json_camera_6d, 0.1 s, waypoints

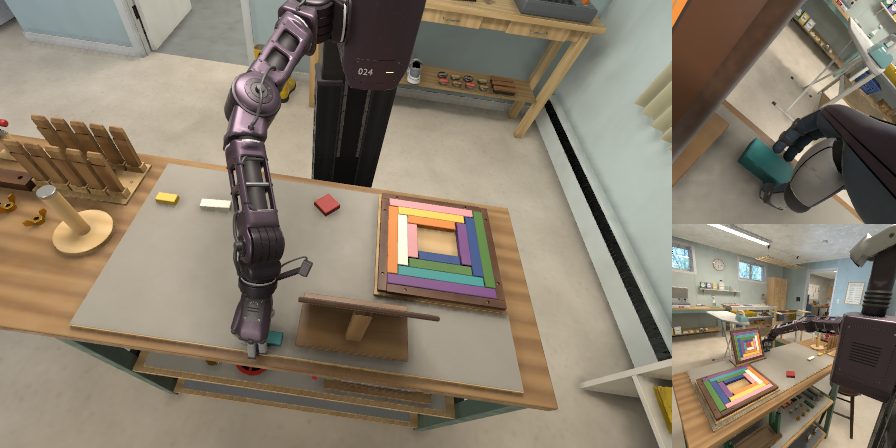R -138 215 619, -9 58 81, -12 80 -59, 31, tips 12 17 105, 20 61 106, 5 62 105, -8 34 56, -18 33 50. Base. Camera 665, 9 -58 -81
{"arm": {"position": [-0.138, 0.215, 0.619], "rotation": [0.989, 0.147, 0.002, -0.118, 0.799, -0.590], "gripper": 0.031, "thumb": [0.012, 0.017, 0.105], "index": [0.020, 0.061, 0.106], "middle": [0.005, 0.062, 0.105], "ring": [-0.008, 0.034, 0.056], "little": [-0.018, 0.033, 0.050]}, "base": [0.000, 0.000, 0.000]}

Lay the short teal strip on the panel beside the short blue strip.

{"arm": {"position": [-0.138, 0.215, 0.618], "rotation": [0.990, 0.143, -0.004, -0.118, 0.798, -0.591], "gripper": 0.030, "thumb": [0.012, 0.020, 0.105], "index": [0.020, 0.057, 0.106], "middle": [0.005, 0.059, 0.105], "ring": [-0.008, 0.034, 0.055], "little": [-0.018, 0.033, 0.050]}, "base": [0.000, 0.000, 0.000]}
